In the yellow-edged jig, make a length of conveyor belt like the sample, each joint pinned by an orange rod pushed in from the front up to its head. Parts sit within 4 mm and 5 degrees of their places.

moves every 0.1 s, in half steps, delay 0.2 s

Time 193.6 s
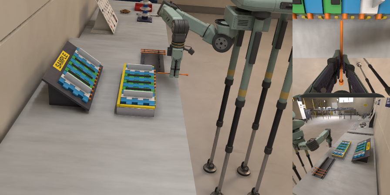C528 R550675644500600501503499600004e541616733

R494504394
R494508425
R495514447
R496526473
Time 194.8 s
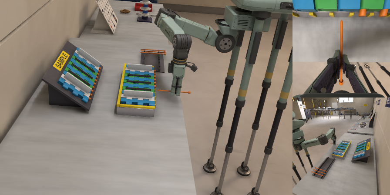C528 R549681611500600500503500600004e536619701

R488500500
R480500501500500498500
R476500501
R472500500
R469500502
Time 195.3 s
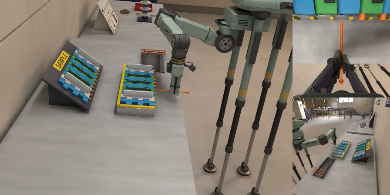C528 R547681611500600500503500600004e536619701

R461500503
R455500502
R456500500
R462500501500500502500
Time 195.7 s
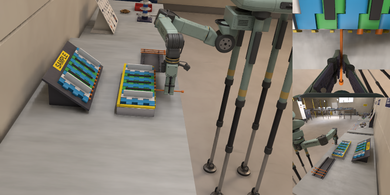C528 R540681612501600500503500600004e536621702

R474500500
R488500500
hold
hold
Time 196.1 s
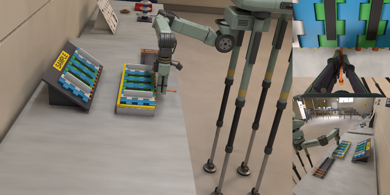C528 R532681612500600500503500600004e535622702

hold
R500500500500500500512
hold
hold
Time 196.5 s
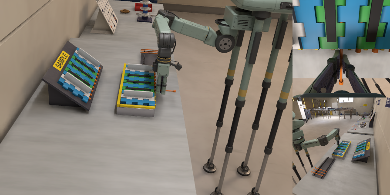C528 R531681612500600500503500600004e535622702

hold
hold
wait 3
R526500500
R557500500
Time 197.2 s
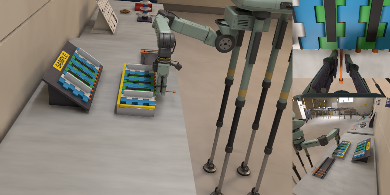C528 R531681612500600500503500600018e535622702

R583500497
R597500497
R589500498
R571498499
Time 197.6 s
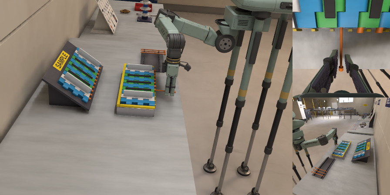C528 R544681612500600500503500600018e536620702

R540500501
R520500505
R500500514
R487500522
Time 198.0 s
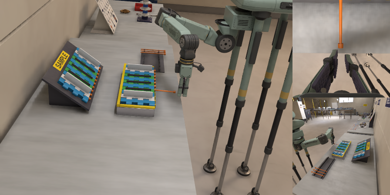C528 R557681612499600500503500600018e537618700

R463500517
R442500508
R427502502
R421502503
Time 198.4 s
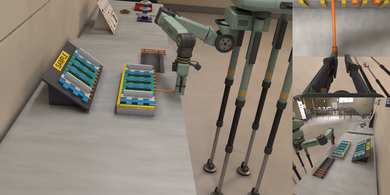C528 R552681615500600500503500600018e536618704

R425500504
R437500502
R456500500
R474500500
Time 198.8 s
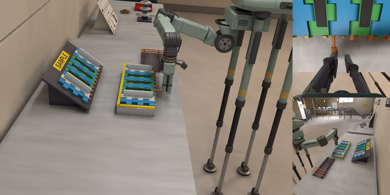C528 R537681616501600500503500600018e535621706

R488500500
hold
hold
R504482501
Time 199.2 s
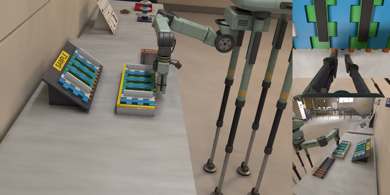C528 R532681616500600500503500600018e535622706

R508464501
R509452507
R507456519
R504472543
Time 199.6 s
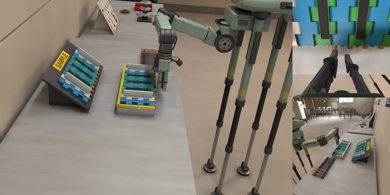C528 R533676616500600500503500600018e536620706

R499488568
R495498594e511492594
R496502617
R497502627
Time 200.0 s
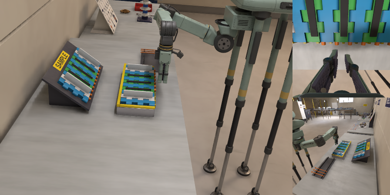C528 R533671627500600500503500600018e537617715

R496502633
R494500634
R494500632
R496502637
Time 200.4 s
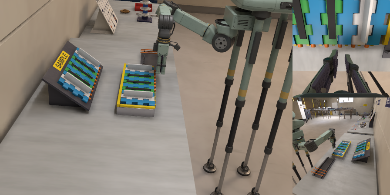C528 R532671654500600499503501600018e543617741

R496502635
R494502634
R494502634
R494502632e592522581
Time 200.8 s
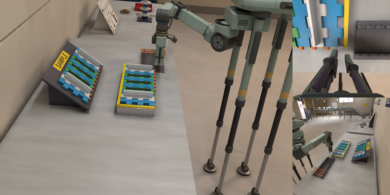C528 R531672683500600499503501600018e557622766

R496502637e609496573
R496500637e609492561
R494500634e600508552
R495502626e594494537
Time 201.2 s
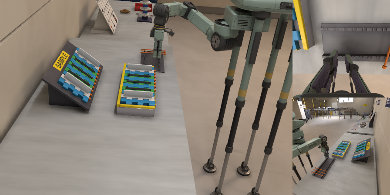C528 R530672712500600499503501600018e578626784

R496504623e587486526
R497504600e562496517
R497508578
R498522548
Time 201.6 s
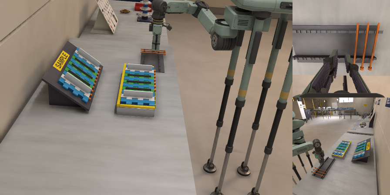C528 R530672738500600499503501600018e598625793

R499530522
R499522506
hold
hold
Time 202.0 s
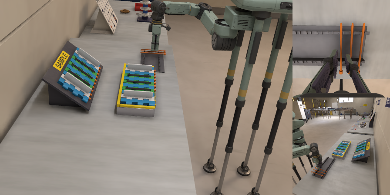C528 R529677747500600500503500600018e605628795

hold
R500516498
R500534498
R500540498
R500536498
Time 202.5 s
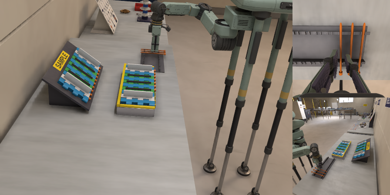C528 R529678747500600500503500600018e605629795

R500524500
hold
hold
hold
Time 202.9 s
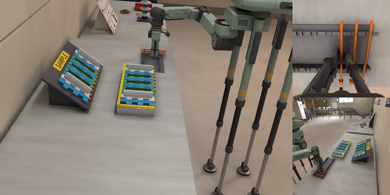C528 R529686747500600500503500600018e605633796

R500500500500500500482
hold
hold
hold
hold
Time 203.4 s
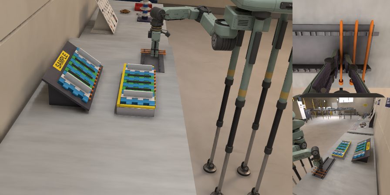C528 R529686747500600500503500600011e605633796

hold
hold
hold
R500480500
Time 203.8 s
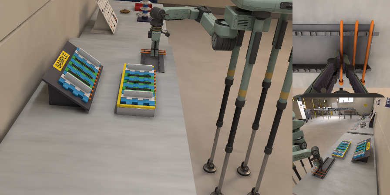C528 R529686747500600500503500600004e605633796

R500462500
R500446498
R501442494
R507454477
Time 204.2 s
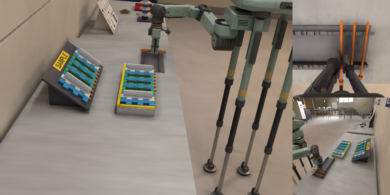C528 R529681747500600500503500600004e605631796

R516476456500500500500
R524492427
R531500405
R537502390e456472480
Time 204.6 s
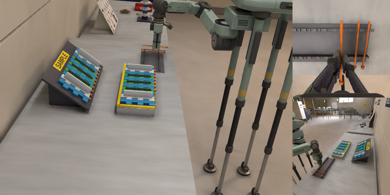C528 R532672740500600500503500600004e603626794

R542504381e445466472
R543504377
R543504373
R541504372e409478445
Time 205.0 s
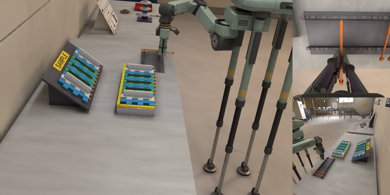C528 R540673716500600501503499600004e594620790

R538502372e392496433
R530502369e382504417
R520504369e382508401
R510504368e394500387
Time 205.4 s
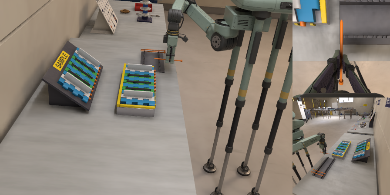C528 R548673688500600501503499600004e574615778

R504504363e398514373
R498504363e411518367
R496504362e433502366
R494502362
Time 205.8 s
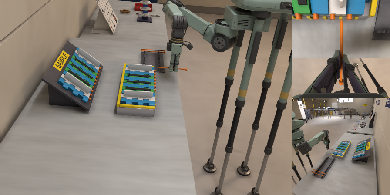C528 R551674660500600501503499600004e550615754

R496502366
R494504366
R494504366
R494502378
